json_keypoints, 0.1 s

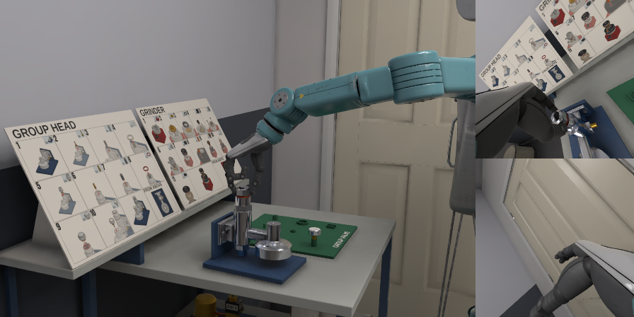R 311 -463 363, 94 33 -1, 32 -89 33, 96, tips 15 -12 123, 21 106 124, 4 106 125. L 451 597 183, -1 0 -100, -87 -49 1, 13, tips 16 -28 124, 15 -68 125, 6 -44 69. Base. Camera -304 1555 485, 62 -76 -19, -78 -63 1
{"right": {"points": [197.6, -502.9, 364.3, 292.4, -411.5, 343.8, 329.2, -514.8, 381.5], "thumb": [15.0, -12.0, 123.1], "index": [21.2, 105.6, 124.3], "middle": [4.0, 106.3, 125.3]}, "left": {"points": [452.4, 596.1, 302.7, 436.8, 588.4, 182.8, 465.5, 604.6, 182.6], "thumb": [15.6, -27.9, 123.6], "index": [14.9, -68.1, 124.9], "middle": [6.0, -43.6, 68.9]}, "base": [0.0, 0.0, 0.000]}

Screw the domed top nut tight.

{"right": {"points": [197.9, -503.4, 364.0, 292.7, -412.0, 343.4, 329.6, -515.3, 381.1]}, "left": {"points": [452.6, 597.2, 303.7, 442.2, 595.0, 183.7, 461.8, 599.1, 183.6], "thumb": [15.8, -36.3, 121.7], "index": [16.2, -58.9, 122.8], "middle": [6.0, -43.6, 66.9]}, "base": [0.0, 0.1, 0.000]}
